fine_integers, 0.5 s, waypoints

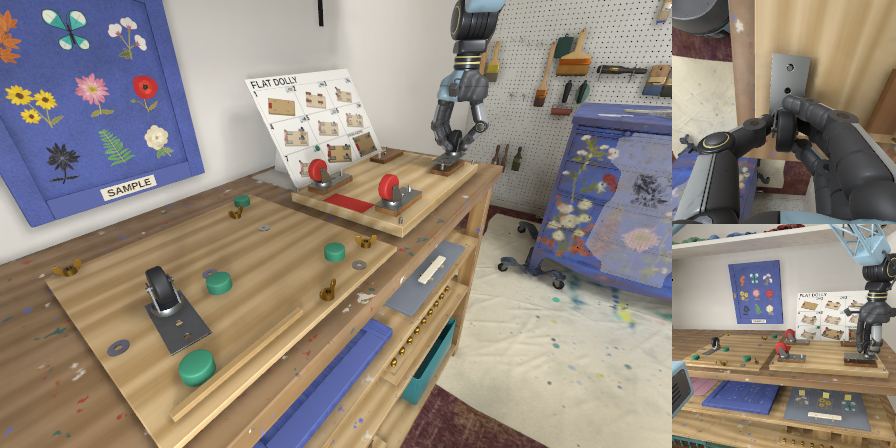R 471 -589 93, 0 3 -100, 99 -14 0, 24, tips 0 -23 175, 30 6 177, 0 24 178, -30 8 177. Base. Camera 357 304 321, 42 -77 -48, -89 -46 -4
47126,-58913,9268,-23611,-20415,-264,2350,0,-2330,17506,3034,599,17672,0,2350,17790,-3034,763,17699,0,0,0

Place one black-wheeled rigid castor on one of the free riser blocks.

47127,-58958,8202,-23615,-20415,-272,897,0,-451,16720,3034,174,17474,0,804,17292,-3034,-29,17329,-2,0,0
